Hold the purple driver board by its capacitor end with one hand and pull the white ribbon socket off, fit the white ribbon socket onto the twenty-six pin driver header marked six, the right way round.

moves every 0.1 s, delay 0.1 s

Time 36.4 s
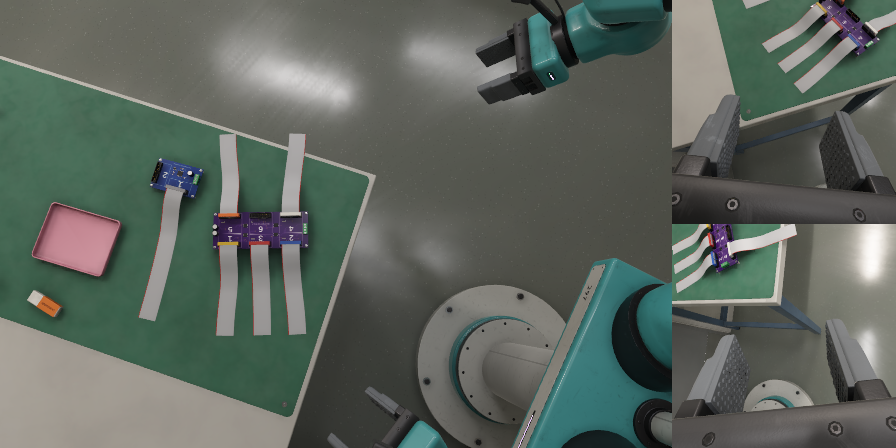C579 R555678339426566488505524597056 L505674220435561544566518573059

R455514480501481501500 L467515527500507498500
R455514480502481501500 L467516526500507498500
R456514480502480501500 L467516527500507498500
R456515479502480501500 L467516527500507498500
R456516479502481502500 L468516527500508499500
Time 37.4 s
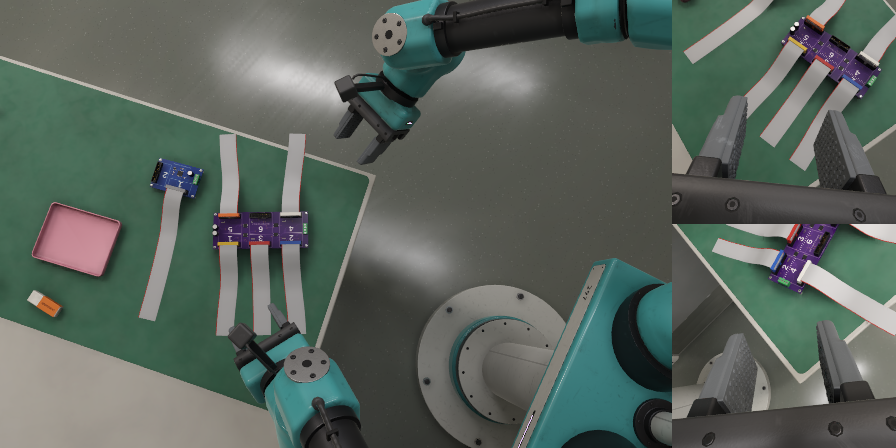C579 R506696316450566444435514575049 L469693250455567560586512550054

R462520477504477504500 L471519529500510498500
R466521478504477504500 L472519529500511497500
R469522479504477504500 L473521529500512497500
R474522480503476504500 L475523529500513497500
R478522480503476503500 L476525529500514497500
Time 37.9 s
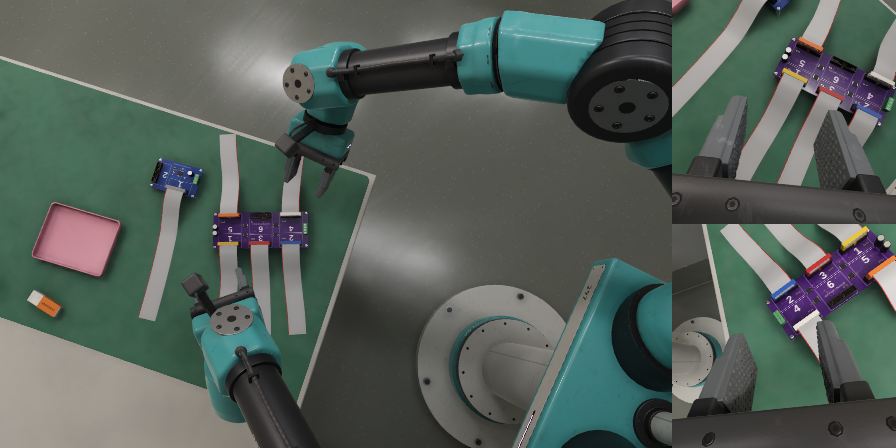C579 R487707304473568432408504540049 L454705266472569567595508531054

R485520482503478502500 L481524527500515496500
R490518484503480502500 L487524524499515496500
R496515489502484501500 L493520520500513497500
R498511492501487500500 L496516514500510497500
R500506496500492500500 L498509508500506498500
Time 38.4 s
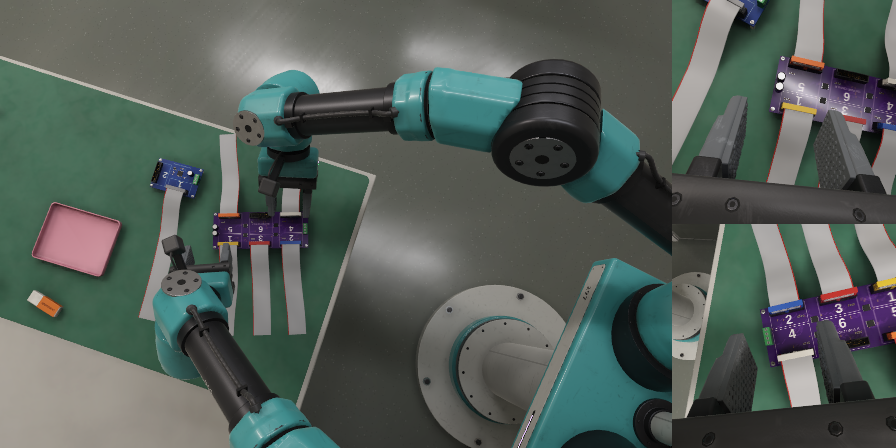C579 R481717296498571429400500503049 L446718279496571571600501505054

hold
L500500500
hold
L500500500500500500464
R499504499 L499503506
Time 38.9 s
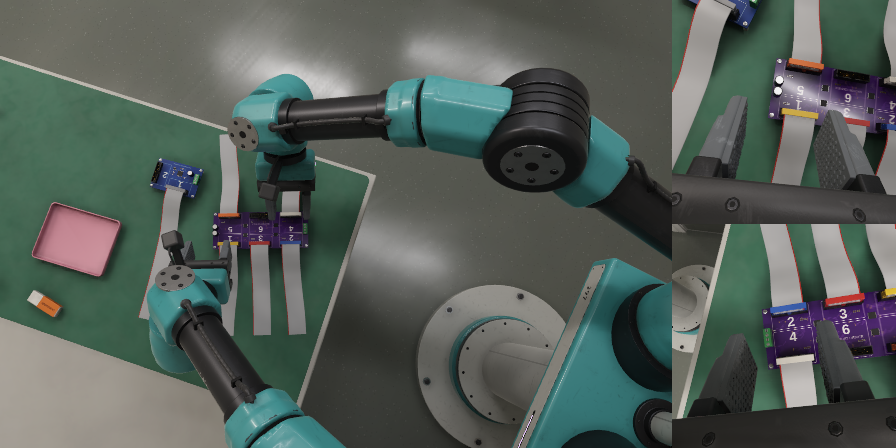C579 R481718295501571429400500498049 L446719280499571571600500502054

R498510499 L499508516
R498516500 L498515523
R499518500500500499500 L497520526499500500500
R499517499 L498521523
R499513499 L499518516
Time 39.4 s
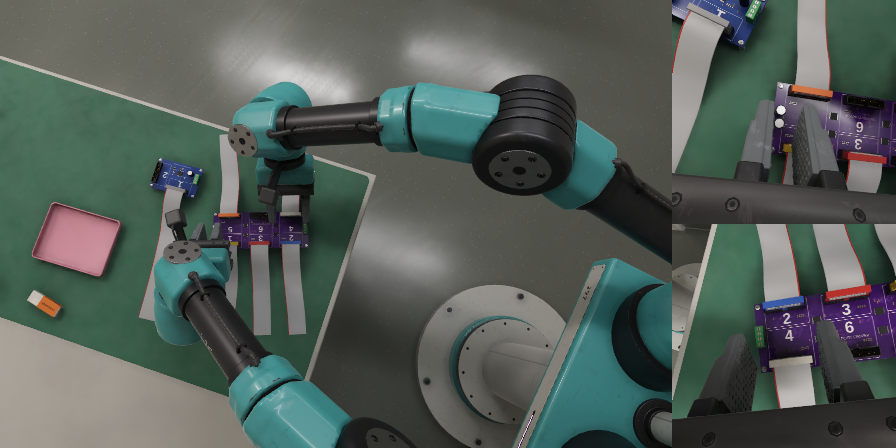C579 R481725295502571429400501498049 L445726290499571570600499502018

R499509499 L499514508
R500506499 L500510504
R500504499 L500506502
hold
hold
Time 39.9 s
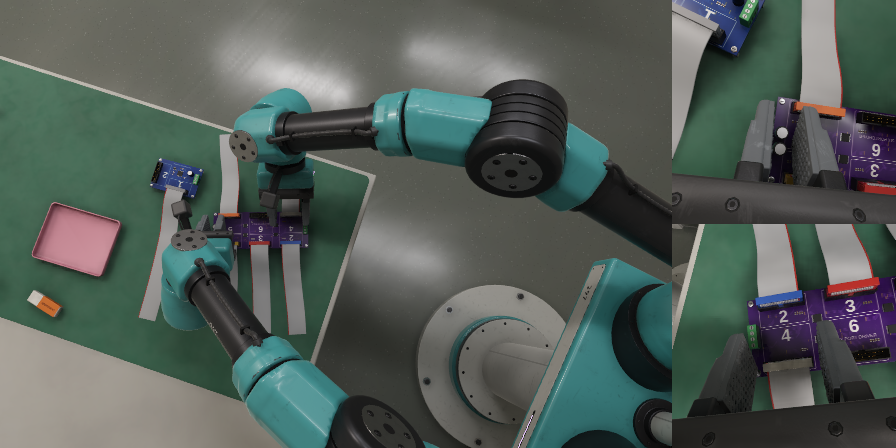C579 R480729294502571429400501498049 L445732294499571570600500502018

R500500500500500500460 L500500500500500500482
R500500500500500500460
R500500500500500500460
R500500500500500500461
hold
hold
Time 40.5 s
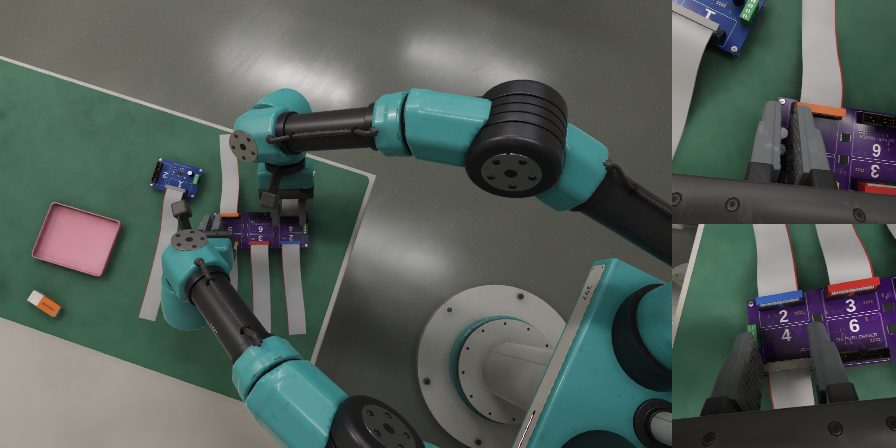C579 R480729294502571429400501498037 L445732294499571570600500502009

R501499500500501504500
R501499500500501507500
R501498500500500508500
R501498501500500507500
R500498500500500499500
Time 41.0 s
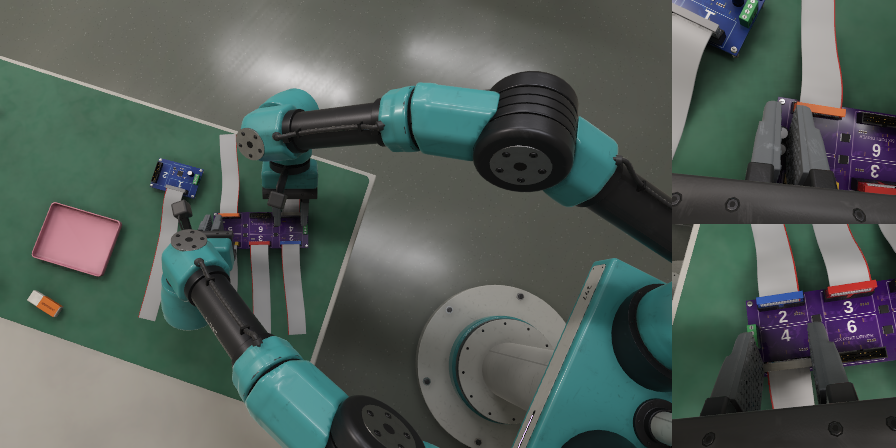C579 R481729294495570429400492499037 L445732294499571570600500502009

R498498500500500489500
R497498500500500485500
R498499500500500486500
R500499500500500497500
R502498500500500509500
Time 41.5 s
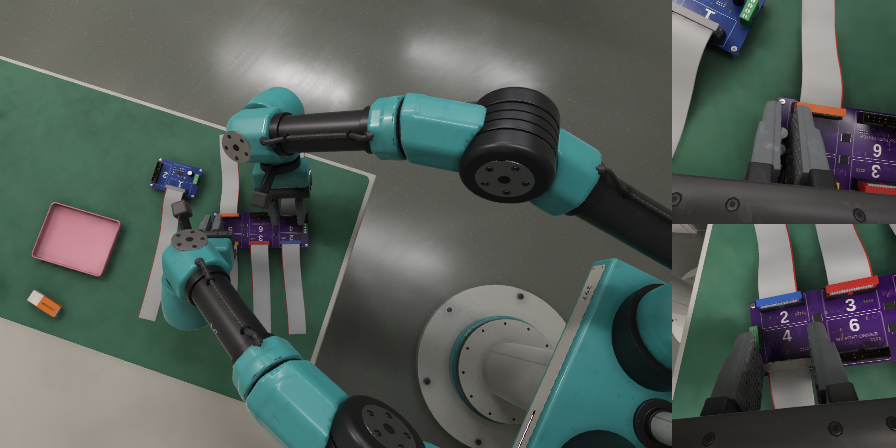C579 R480728294507570429400509499037 L445732294499571570600500502009

R502498500500500514500
R502498500500500512500
R500497501500500502500
R499497500500500493500
R499497499500500493500
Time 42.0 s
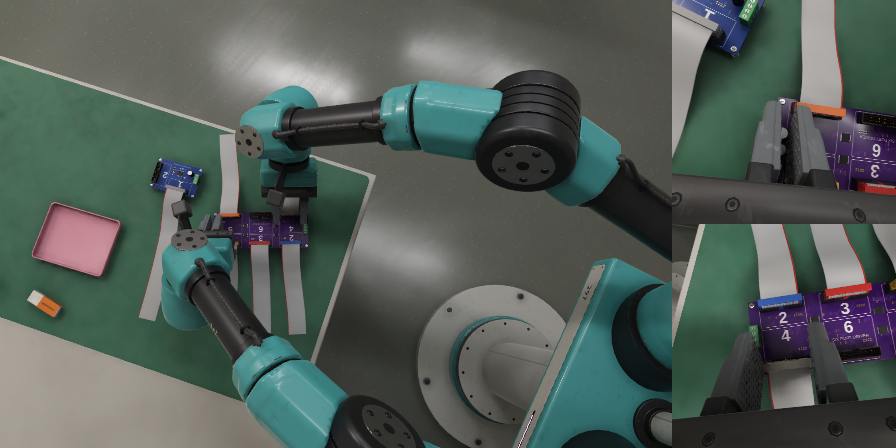C579 R481727294498571429400496499037 L445732294499571570600499502009

R500497500500500497500
hold
R500499500
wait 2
R488500500
R476500500
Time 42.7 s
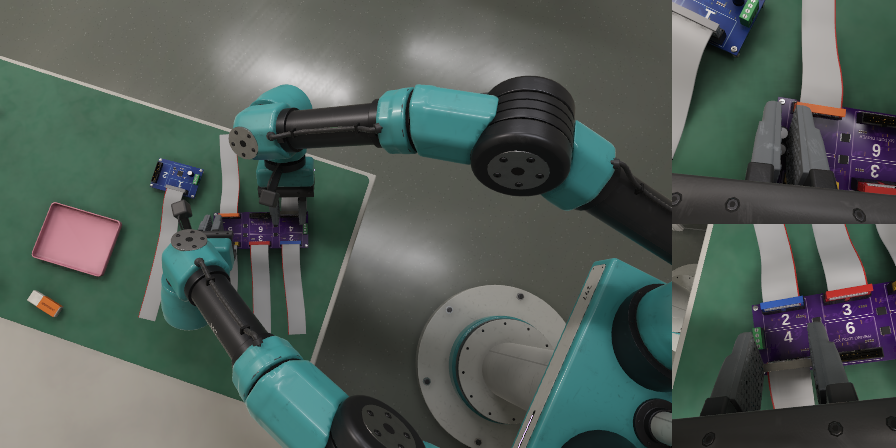C579 R481726294501571429400501499037 L445732294499571570600499502009

R473501499
R475502500500500500500
R480502499
R486502499
R493501500
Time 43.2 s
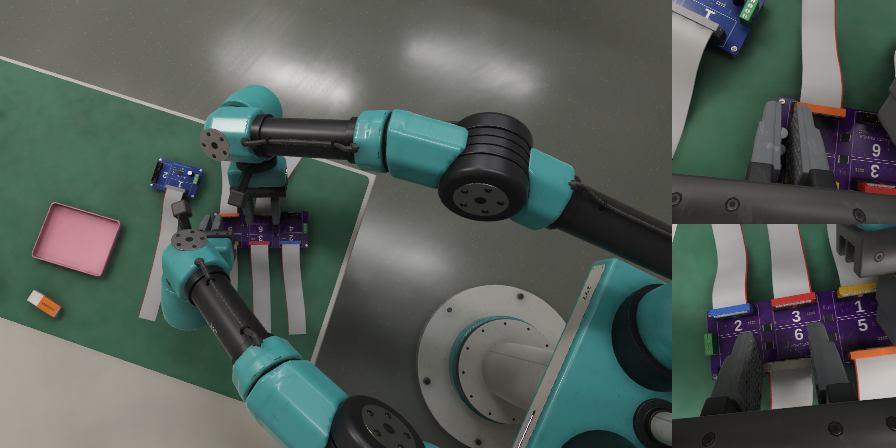C579 R468726294502571429400501499037 L445732294499571570600499502009

R498501500
hold
hold
R500502500
R500503500
